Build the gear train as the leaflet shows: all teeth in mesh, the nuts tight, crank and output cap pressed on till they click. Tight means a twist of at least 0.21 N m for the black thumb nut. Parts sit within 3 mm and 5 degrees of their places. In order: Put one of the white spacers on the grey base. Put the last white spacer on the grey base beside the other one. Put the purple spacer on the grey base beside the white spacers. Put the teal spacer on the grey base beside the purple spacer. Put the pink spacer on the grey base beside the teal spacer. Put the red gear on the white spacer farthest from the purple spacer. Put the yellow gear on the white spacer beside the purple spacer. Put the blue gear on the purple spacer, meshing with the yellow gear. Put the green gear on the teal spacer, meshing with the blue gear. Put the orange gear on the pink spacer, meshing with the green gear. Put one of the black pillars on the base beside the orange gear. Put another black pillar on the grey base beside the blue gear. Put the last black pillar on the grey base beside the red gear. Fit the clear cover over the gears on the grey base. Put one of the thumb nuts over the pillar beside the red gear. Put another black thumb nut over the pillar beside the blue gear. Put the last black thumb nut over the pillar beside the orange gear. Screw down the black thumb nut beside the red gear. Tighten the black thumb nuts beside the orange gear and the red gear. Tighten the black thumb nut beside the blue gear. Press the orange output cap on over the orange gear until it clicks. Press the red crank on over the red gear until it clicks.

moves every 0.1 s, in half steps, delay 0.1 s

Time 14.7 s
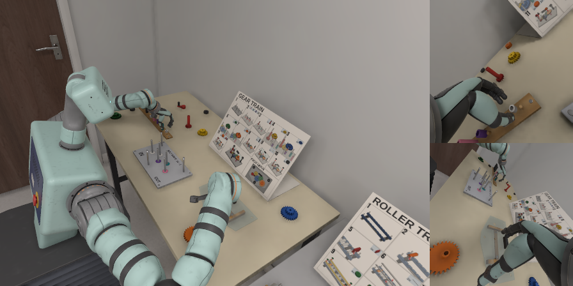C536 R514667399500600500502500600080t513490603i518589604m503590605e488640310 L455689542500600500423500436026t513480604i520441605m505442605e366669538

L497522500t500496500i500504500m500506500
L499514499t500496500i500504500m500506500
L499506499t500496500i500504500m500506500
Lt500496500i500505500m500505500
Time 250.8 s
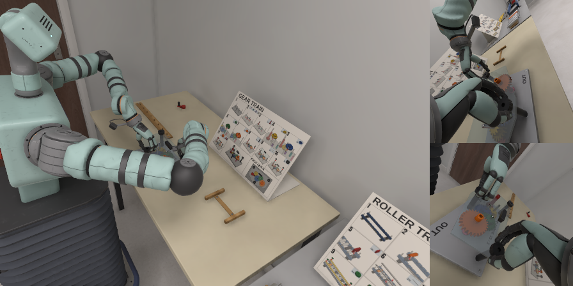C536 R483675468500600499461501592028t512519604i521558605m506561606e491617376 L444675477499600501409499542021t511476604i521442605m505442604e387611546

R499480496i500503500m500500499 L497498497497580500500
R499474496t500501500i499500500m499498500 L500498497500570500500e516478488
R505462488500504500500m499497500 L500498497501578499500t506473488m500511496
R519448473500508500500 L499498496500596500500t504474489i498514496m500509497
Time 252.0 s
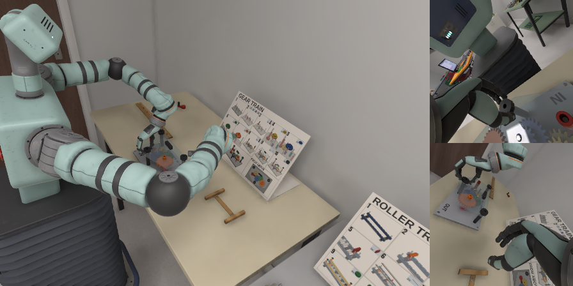C536 R510658436500600500495500600028t513519604i520559605m505559605e483603348 L444675476500600500562500578029t514481604i520440605m504440604e404612533

R526488466499512501500 L496498501500400500500i500499500m500499500
R512490481500506500500 L494498502499392499500m500502500
R503496492 L496498501499390499500m500502500e445466543
R502496496499502499500 L499498501500390500500t501498500
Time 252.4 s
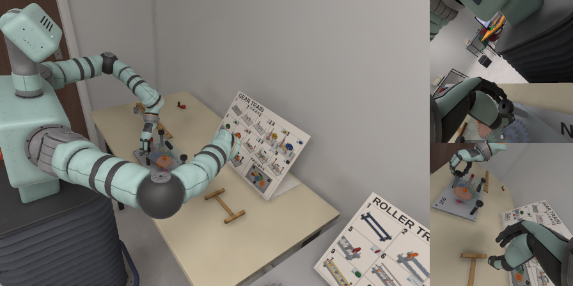C536 R514657431499600500501500600028t513519604i520559605m505559605e481601345 L444675477500600501497499600029t513481604i520439605m504440604e394611542

L499496501499402499500e487414501
L494496500497422497500t500499500e496438493
L490496495497434500500e485512510
L493498495499428501500e476576524
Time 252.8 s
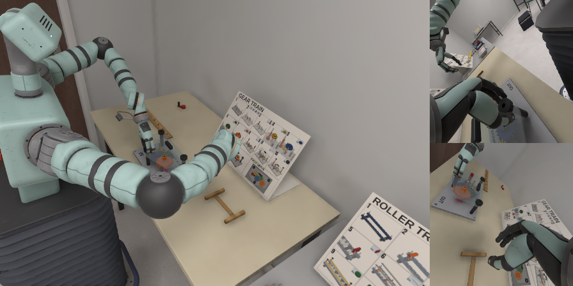C536 R514657430500600500501500600028t513519604i520559605m505559605e481601345 L444675476499600501430499572028t513480604i520439605m504441604e388598545

L499498501501410499500e488588513
L501496504502396496500t500502501i500505500m501498501
L500496500499390496500
L499496499502408496500i500505500
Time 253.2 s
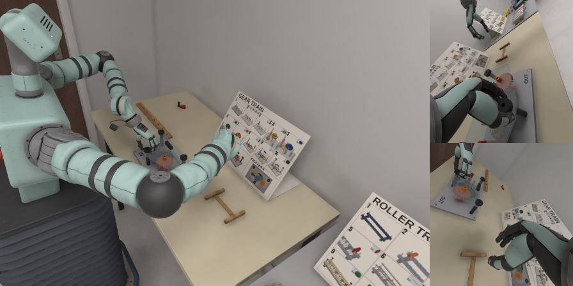C536 R514657431500600499501501600028t513519604i520559605m505559605e481601345 L444675477499600500401499515029t513481604i520441605m505439605e388611546

L499496499503450497500t500491498i499504499m500504499
L497496500501502499500t502477493i498510497m500510497
L494498502501558499500t503467487i498515495m499516494e463488527
L496498504503594500500t503472489i498513495m499512495
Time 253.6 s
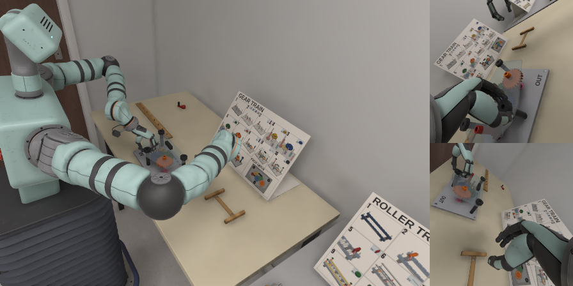C536 R514657430500600500501500600028t513519604i520559605m505559605e481601345 L444675476500600500400500503022t514477604i520444605m505442604e391613544

R496496501 L496498504501606501500t502471488i498515495m499514495
L497498503499602501500e484438509
L499496501497590500500t500473488
L501496501499578499500
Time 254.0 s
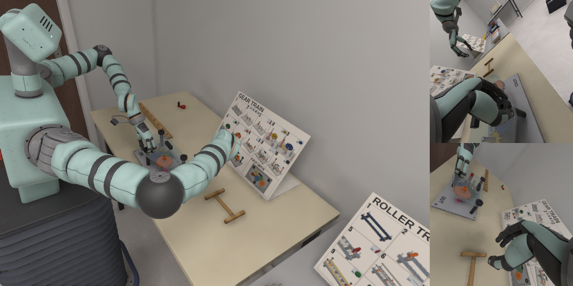C536 R514657431500600499501501600028t513519604i520559605m505559605e481601345 L443675476499600501429499571020t515476604i520445605m503442604e387601546

L503498503501576499500t500474489m501513495e512514495
L504498502501590499500
L501496501497604500500t497476490i498513496m501511496
L501496499496608501500i498512496m501510496
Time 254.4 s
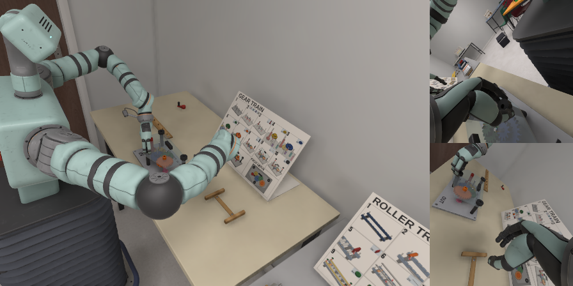C536 R514657430500600499501501600028t513519604i520559605m505559605e481601345 L444675477500600502479498598020t516476604i520444605m504442604e389605545

L500496497499610501500t498484495i499508498m501507498
L499496496500610500500t500496499i500502499m500502499
L500496494500596500500t501501500i500499500m499500500e563502439
L499496496500556500500t501501500i500498500m499499500
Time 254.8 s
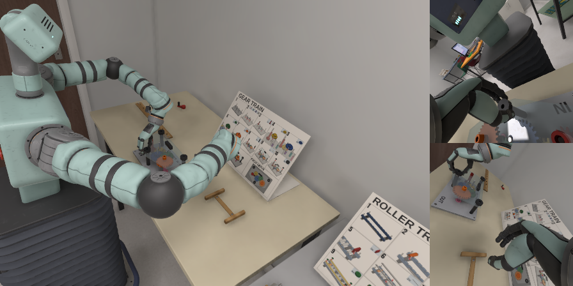C536 R514657431500600499501501600028t513519604i520559605m505559605e481601345 L444675477501600500557500582022t516478604i521444605m505442604e401614536

L497496497500504500500t499501500i499498500m500498500
L496496498500448500500t498501500i500498500m500497500
L497498500500408500500t497501500i500498500m500498500
L497498500500394500500t498500499i500499500m500501500e439488554
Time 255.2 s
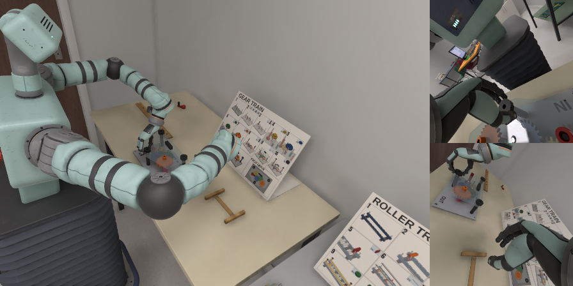C536 R514657431500600499501501600028t513519604i520559605m505559605e481601345 L444675476500600501536499593029t516481604i520441605m504439604e399613538

L496496501499392499500
L496498501500392497500t500499499
L497498500499396499500e477426513
L499496499497412497500t500501500
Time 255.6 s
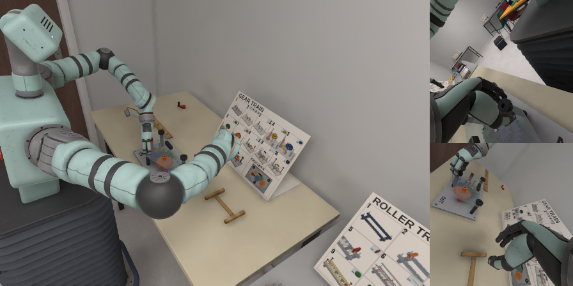C536 R514657431500600499501501600028t513519604i520559605m505559605e481601345 L444676477500600502456498590028t516481604i520440605m504441604e389602545

L495496497497428500500e491476502
L493496498497432500500e479546516
L496498501500418500500
L498498504501402499500t497500501i500501500m501498501
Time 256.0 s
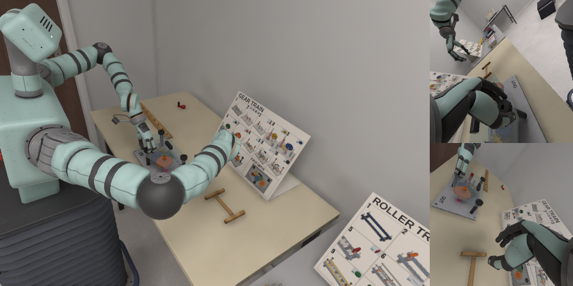C536 R514657431500600499501501600028t513519604i520559605m505559605e481601345 L444676476499600500414499551029t516481604i520440605m504440605e387606547

L501496501502394496500t497497501i500504501
L500496500502396496500i500499500
L499496499500432497500t499496500
L497496500501476499500
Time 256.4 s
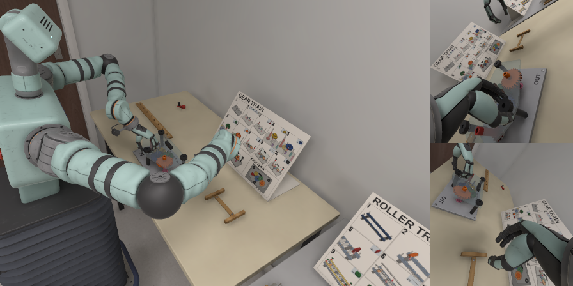C536 R514657430500600499501501600028t513519604i520559605m505559605e481601345 L444675476501600499401500484028t512480605i520441605m505439605e395613541

Lt501488497i499508499m500506498
Lt503476492i498515497m500512496
Lt504467485i498520494m500516493
Lm500514494
